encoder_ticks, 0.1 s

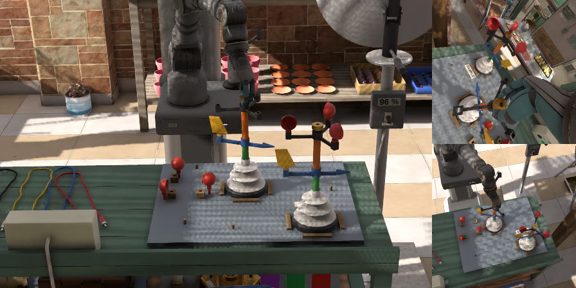R joints -8 24 19 68 -12 66 11, 529 194 1153, -22 -6 -97, 93 27 -23, 22, tips 12 22 104, 18 56 105, 3 56 105. Torso joints 586. Base. Camera 2282 200 1891, -89 -4 -45, -3 100 -3
1952,2325,2264,2820,1914,2796,2168,22,12,22,104,18,56,105,3,56,105,586,0,0,2048

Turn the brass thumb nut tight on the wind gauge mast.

1833,2344,2166,2782,1803,2880,2576,7,14,31,102,17,50,103,3,53,104,586,0,0,2048
